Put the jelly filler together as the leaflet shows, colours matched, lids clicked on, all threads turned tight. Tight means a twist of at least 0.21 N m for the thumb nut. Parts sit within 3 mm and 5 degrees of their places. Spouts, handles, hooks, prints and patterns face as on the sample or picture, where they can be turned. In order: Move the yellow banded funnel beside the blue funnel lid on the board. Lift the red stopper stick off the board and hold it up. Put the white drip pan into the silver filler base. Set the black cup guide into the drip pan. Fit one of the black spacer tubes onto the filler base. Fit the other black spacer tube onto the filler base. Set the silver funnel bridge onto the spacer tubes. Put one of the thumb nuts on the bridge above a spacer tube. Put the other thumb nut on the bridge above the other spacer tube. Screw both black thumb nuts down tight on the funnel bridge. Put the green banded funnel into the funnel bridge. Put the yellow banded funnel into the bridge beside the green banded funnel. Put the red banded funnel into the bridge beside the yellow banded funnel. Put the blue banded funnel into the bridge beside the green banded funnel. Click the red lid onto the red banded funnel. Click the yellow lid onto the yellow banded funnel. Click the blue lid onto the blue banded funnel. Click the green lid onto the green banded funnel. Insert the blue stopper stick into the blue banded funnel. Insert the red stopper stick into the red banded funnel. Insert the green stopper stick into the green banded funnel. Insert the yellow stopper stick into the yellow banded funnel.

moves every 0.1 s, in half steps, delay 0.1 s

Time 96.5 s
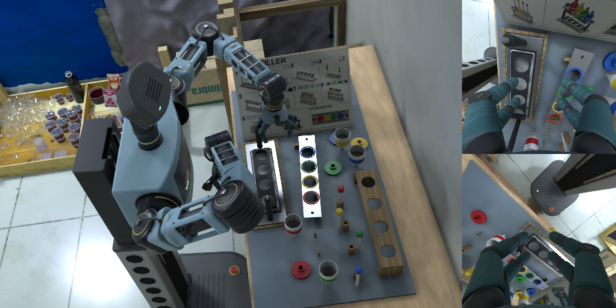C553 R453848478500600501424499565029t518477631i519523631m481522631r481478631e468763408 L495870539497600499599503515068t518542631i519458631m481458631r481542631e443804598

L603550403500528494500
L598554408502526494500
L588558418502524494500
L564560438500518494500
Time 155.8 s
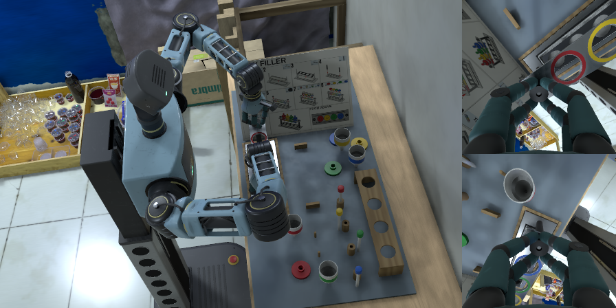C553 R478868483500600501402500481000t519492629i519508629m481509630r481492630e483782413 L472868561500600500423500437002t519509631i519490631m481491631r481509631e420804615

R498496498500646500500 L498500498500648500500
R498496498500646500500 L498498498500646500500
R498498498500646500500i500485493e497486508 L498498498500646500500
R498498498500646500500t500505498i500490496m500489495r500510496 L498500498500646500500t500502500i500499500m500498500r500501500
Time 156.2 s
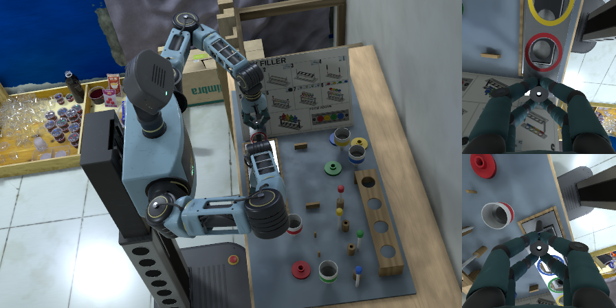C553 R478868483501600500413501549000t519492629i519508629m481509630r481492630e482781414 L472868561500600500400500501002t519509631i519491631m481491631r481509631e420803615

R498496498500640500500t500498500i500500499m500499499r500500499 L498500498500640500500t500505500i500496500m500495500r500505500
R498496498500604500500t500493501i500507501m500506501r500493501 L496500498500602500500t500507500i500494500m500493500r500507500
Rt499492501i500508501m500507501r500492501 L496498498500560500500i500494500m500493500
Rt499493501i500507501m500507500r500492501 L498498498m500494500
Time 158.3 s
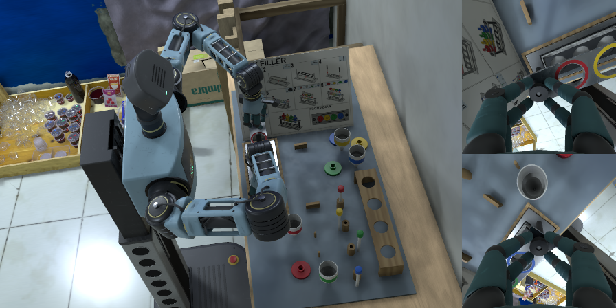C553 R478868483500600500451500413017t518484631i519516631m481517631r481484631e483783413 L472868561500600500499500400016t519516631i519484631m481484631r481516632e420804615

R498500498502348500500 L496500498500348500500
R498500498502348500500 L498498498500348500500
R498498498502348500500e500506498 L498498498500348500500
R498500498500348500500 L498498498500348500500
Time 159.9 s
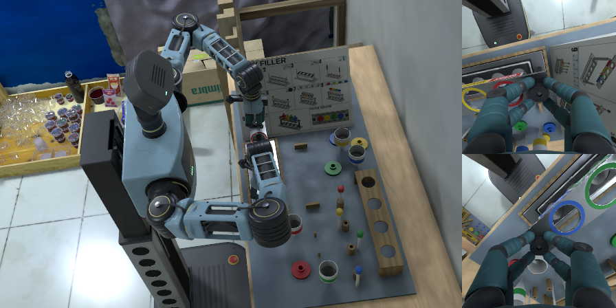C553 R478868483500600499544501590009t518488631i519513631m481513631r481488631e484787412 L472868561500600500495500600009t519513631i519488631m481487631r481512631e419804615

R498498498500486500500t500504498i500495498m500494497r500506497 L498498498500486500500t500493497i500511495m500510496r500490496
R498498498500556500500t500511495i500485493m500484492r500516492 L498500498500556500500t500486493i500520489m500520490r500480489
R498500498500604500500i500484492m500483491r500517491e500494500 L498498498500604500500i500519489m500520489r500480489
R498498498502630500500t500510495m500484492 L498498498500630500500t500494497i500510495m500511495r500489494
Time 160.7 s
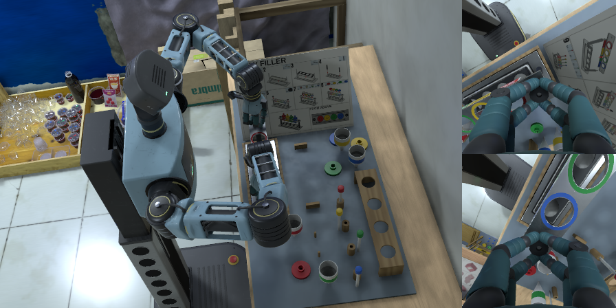C553 R478868483499600499594501533000t519494629i519507629m481506629r481494629e484787412 L472869561500600500566500575000t519506629i519493629m481493629r481507629e419804615

R498496498500648498500t500509496i500485493m500484492r500516492e498488502 L498496498500648500500t499493497i500514493m500513494r500486493
R498496498500648500500i500486493m500485492 L498496498500648500500i500513494m500511495r500487494
R498496498500646500500r500515492 L498496498500648498500t499494497i500512494r500488494
R498498498500646500500i500487493m500486493 L498496498500646498500t500495498i500511495m500510496r500489495
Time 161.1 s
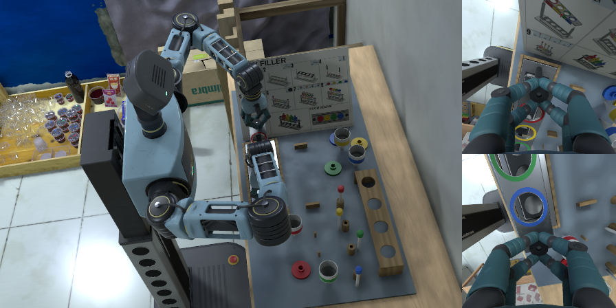C553 R478868483499600499594500465000t519494629i519507629m481506629r481494629e483786412 L472869561500600499599500514000t519506629i519494629m481493629r481507630e419804615

R498498498500646498500t499508497i500488494m500487494r500514493 L498498498500646498500i500510495m500509496r500490495
R498498498500648498500t499507497i500489494m500488494r500513494e500492502 L498498498500646500500i500509496m500508496
R498498498500648498500i500489495r500512494 L498498498500646500500t500496498i500508496r500491496
R498498498500648500500t500506498i500490496m500489495r500511495 L498498498500648498500i500508497m500507497r500492497
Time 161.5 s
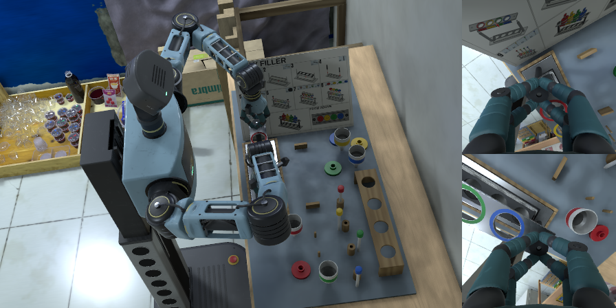C553 R478868483500600500531500405000t519494629i519507629m481507629r481494629e483785412 L472869561499600499573500432000t519507629i519493629m481492629r481507630e419804615

R498498498500646500500i500491496m500490496r500510496e498488502 L498498498500648498500t499497499i500507497m500506497
R498498498500646500500t500505498i500492496m500491496r500509496 L498498498500648498500
R498498498500646500500i500493497m500492497r500508497 L498498498500646500500
R498498498500646500500t499503499i500495498m500494498r500506498 L498498498500646500500i500507497r500493497
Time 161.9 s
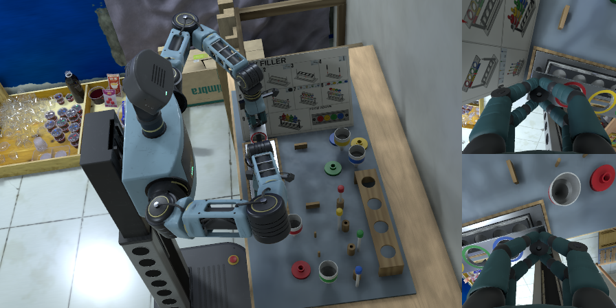C553 R478868483500600500462500407000t519494630i519507630m481507630r481494630e483784413 L472869561500600500511500401000t519507630i519493630m481492629r481507630e419804615

R498498498500648500500t499502499i500496498m500495498r500505498 L496498498500646500500t500497499i500506498m500505498e506494500
R498498498500648500500t499501500i500497499m500496499r500504499 L496498498500648498500r500494497
R498498498500648500500t500501500i500498499m500497499r500502499e498486506 L496498498500648498500i500505498
R498500498500646500500t500501500i500499500m500498499 L498498498500646500500t500498499m500504498r500495497
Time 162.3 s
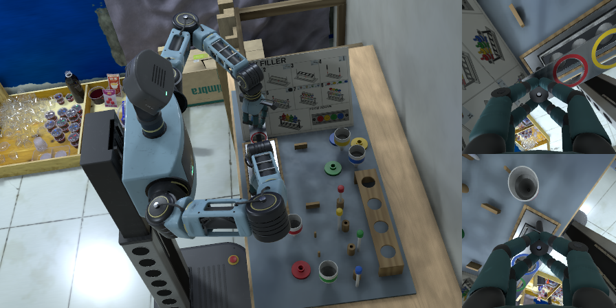C553 R478868483500600501407500463000t519493630i519508630m481508630r481493630e483783413 L472869561500600500437500423000t519507630i519493630m481492630r481507630e419803615

R498500498500646500500t499500500r500501500 L498498498502646500500i500504498r500496498
R498500498500646500500t499500500i500499500m500499500r500500499 L498498498502646500500t500499499m500503499
R498500498500646500500t500499500i500500499r500499500 L498498498500648500500
R498500498500648500500t500498500i500502500m500501500r500498500 L498498498500648500500t499501500i500501499m500501500r500499499
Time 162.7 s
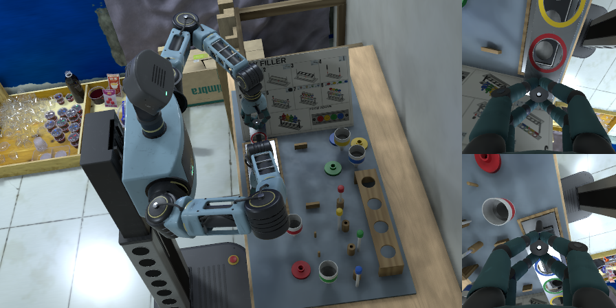C553 R478868483500600500413500549000t519492630i519509630m481508631r481493630e483781414 L472869561500600500400500501000t519507629i519493630m481491630r481508630e420804615

R498500498500640500500t500494501i500505501m500505501r500494501e497486508 L498498498500640500500t499505501i500495500m500496500r500504500
R498500498500604500500t500492501i500507501m500507501r500492501 L498498498500602500500t500508501i500492501m500493501r500508501
Ri500507501m500508501r500492501 Lt500508501i500491501m500493501r500508501
Ri500507501m500506500r500494501 L498498498500526500500t500507501i500492501m500493501r500508501
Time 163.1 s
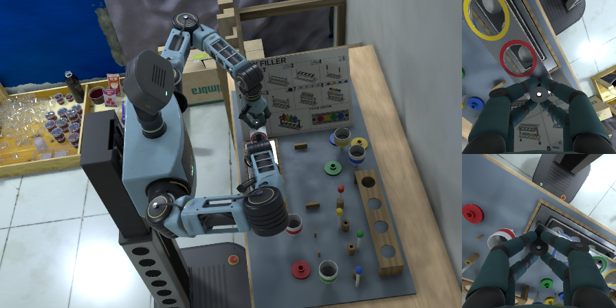C553 R478868483500600500458500591013t519485631i519514631m481514631r481486631e482779415 L472869561500600500419500559011t519514630i519487630m481487630r481513630e420804615

R498498498i500503500m500503500r500497500 Lt500503501i500497501m500495501r500503501
Ri500501500m500501500r500499500 Lt500500501m500498500
Lt500499500m500500501
Lm500501500
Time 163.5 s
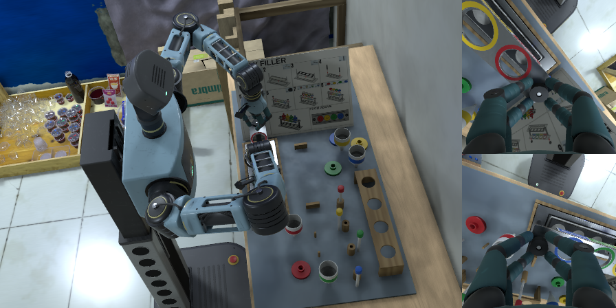C553 R478868483500600500461500592017t519484631i519517631m481517631r481484631e482779415 L472869561500600500422500562017t519516631i519483631m481483631r481517631e420804615

R498500498500492500500 L496498498500492500500
R498500498500454500500 L496498498500454500500
R498500498500410500500 L498498498500408500500
R498498498500374500500 L498498498500374500500
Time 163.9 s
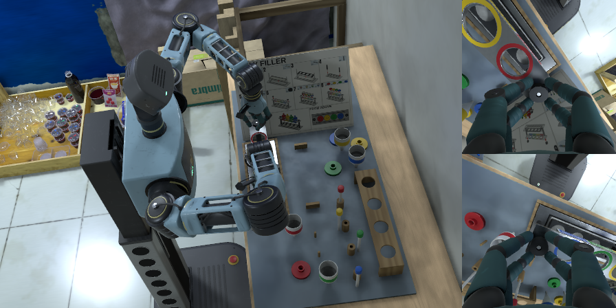C553 R478868483500600500437500578017t519484631i519517631m481517631r481484631e482780415 L472869561500600500407500538016t519516631i519484631m481484631r481517631e419804615

R498498498500358500500 L498500498500358500500
R498500498500352500500e502510494 L498500498500352500500e504494500
R498500498500350500500 L498498498500348500500
R498500498500348500500 L498498498500348500500
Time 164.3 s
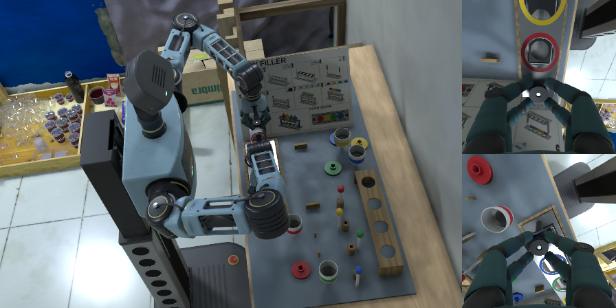C553 R478868483500600500402500519017t519484631i519517631m481517631r481484631e483782414 L472869561500600500405500469016t519516631i519484631m481484631r481517631e420803615

R498498498500348500500 L498498498500348500500
R498498498502348500500e500506494 L498498498500348500500
R498500498502348500500 L498498498500348500500
R498500498500348500500 L498498498500348500500
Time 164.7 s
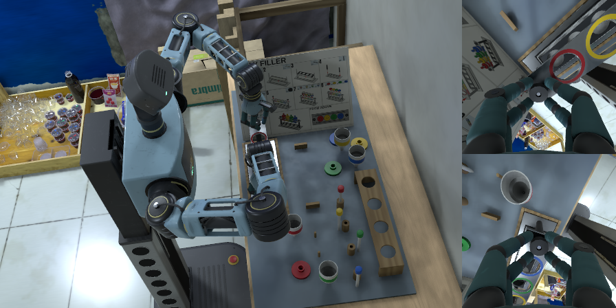C553 R478868483499600500420500441017t519484631i519517631m481517631r481484631e483783413 L472869561500600500458500409016t519516631i519484631m481484631r481517631e419803615

R498500498500348498500 L498500498500348500500
R498500498500348498500 L498500500500348500500
R498498498502348500500e500506496 L498500500500348500500
R498498498500348500500 L498498498500348500500
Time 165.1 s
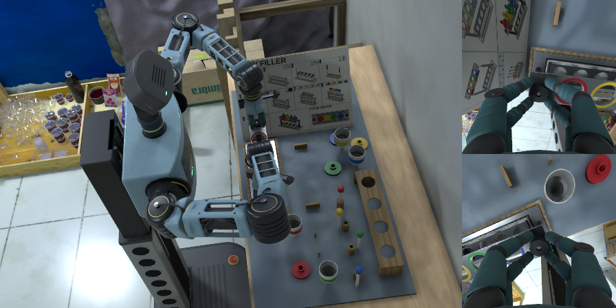C553 R478868483499600500500500400017t519484631i519517631m481517631r481484631e483785412 L472869561500600499548499412016t519516631i519484631m481484631r481517631e419804615

R498498498500348500500 L498498498500348502500
R498500498500348500500 L498498498500348502500
R498500498500348500500 L498498498500348500500
R498500498500348500500e500502498 L498498498500348500500
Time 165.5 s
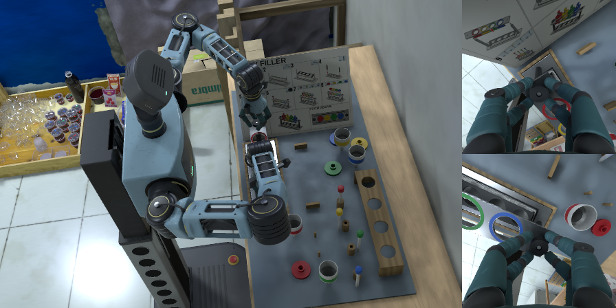C553 R478868483499600500566500425017t519484631i519517631m481517631r481484631e483786412 L472869561500600499594500466016t519516631i519484631m481484631r481517631e419804615

R498500498502348500500 L498498498500348500500e504496500
R498498498500348500500 L498498498500348500500
R498498498500348500500 L498498498500348500500
R498500498500348500500 L498500498500348502500
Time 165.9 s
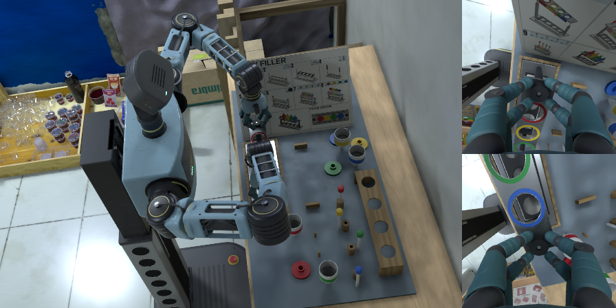C553 R478868483500600499600500498017t519484631i519517631m481517631r481484631e484786412 L472868561501600500588500547016t519516631i519484631m481484631r481517631e419804615

R498500498500348500500 L498500498500348502500
R498500498500348500500 L498500498500348500500
R498500498500348500500t500506500i500495500m500494500r500505500e500502500 L498498498500348500500t500495500i500506500m500505500r500494500
R498500498500348500500 L498498498500348500500
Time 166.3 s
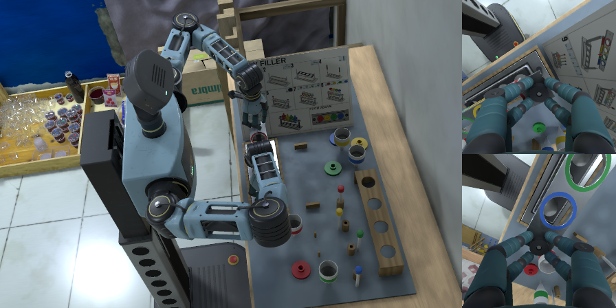C553 R478868483500600499569500572015t519485631i519516631m481516631r481484631e484787412 L472869561500600500525500597014t519515631i519485631m481484631r481516631e419804615

R498498498500360500500i500495500m500494500r500505500 L498498498500358500500t500495500i500506500r500494500
R498498498500416500500t500503499i500497499m500496499r500503499 L498498498500416500500t500498499i500504498m500503499r500496498
R498500498500486500500t500507497i500489496m500489496r500511496 L498500498500486500500t500492496i500512494m500512494r500487494
R498500498500556500500t500511495i500484493m500484493r500516493 L498500498500556500500t500487493i500520489m500521489r500480489
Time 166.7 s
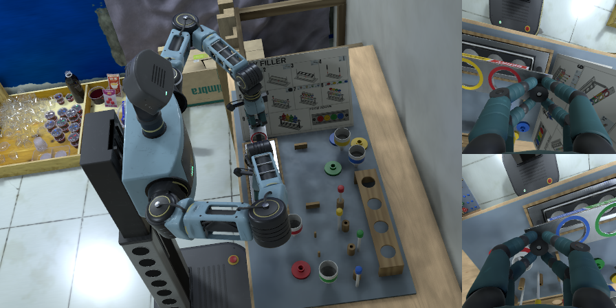C553 R478868483500600500522500598003t519491630i519511630m481509631r481490630e484788411 L472869561500600500472500596003t519510630i519491630m481489630r481510630e419804615

R498500498500604500500t499509496i500486494m500487493r500513494e500496504 L498498498500604500500t500489495i500517491m500518491r500482491
R498498498500630500500t499506498i500490496m500490495r500510496 L498496498500630500500i500514493m500514494r500485493e502494502
R498498498500640500500t499504498i500492497m500493496r500507497 L498496498500642500500t500492497i500515492m500515493r500484492
R498498498500644500500t500504499i500494498m500494498r500505498 L498496498500644500500t500490495i500518490m500517491r500481490
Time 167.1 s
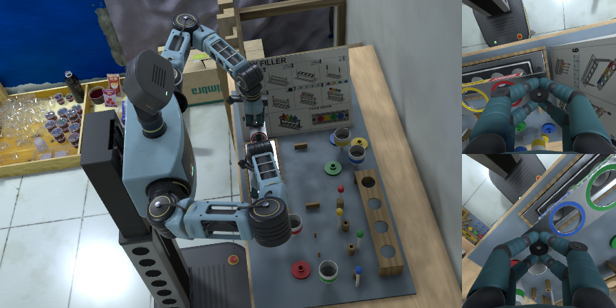C553 R478868483500600499574501567000t519493630i519508630m481507630r481493630e484787412 L472869561500600500532500595000t519507629i519494629m481493629r481507629e419804615

R498498498500646500500t500503499i500495498m500495498r500504498 L498496498500646498500
R498498498500646500500i500496498m500496498 L498496498500646498500t499491496i500517491m500516491r500482490
R498498498500648498500t500502499i500497499m500497499r500503499e498492500 L498496498500648498500i500516492m500515492r500483491
R498498498500648498500t500501499i500498499m500498499r500502499 L498496498500648498500i500515492r500484491
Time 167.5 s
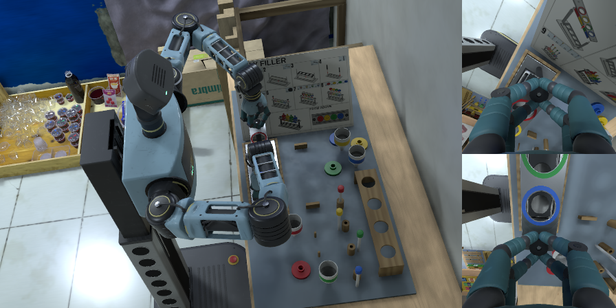C553 R478868483499600499600501494000t519492630i519508630m481508630r481492630e484787412 L472869561500600499590500543000t519506629i519494629m481493629r481506629e419804615

R498498498500648498500t500501500i500499500r500501500 L498496498502648500500t500492497m500514493r500484492e506498500
R498498498500646500500m500498500 L498496498502646500500t500493497i500514493m500513494r500485493
R498498498500646500500i500497499m500497499r500503499 L498496498500646500500i500513494m500512494r500486493
R498500498500646500500i500498499r500502499 L498498498500646500500t499494498m500511495r500487494
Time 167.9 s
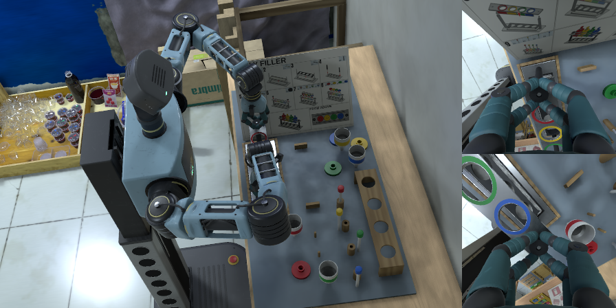C553 R478868483499600500565500424001t519492631i519509631m481508631r481492630e483786412 L472869561500600500594500465000t519506629i519494629m481493629r481507630e420804615

R498500498500646500500m500498499e498490502 L498498498500646500500t499495498i500511495m500510495r500488494
R498500498500648500500t499501500i500499500r500501500 L498498498500648498500i500510495m500509496r500489495
R498500498500648500500t499500500m500499500 L498498498500648498500t500496499i500509497m500508497r500491496
R498500498500648500500i500499500 L498498498500648500500t500497499i500507497m500507498r500492497e502496502
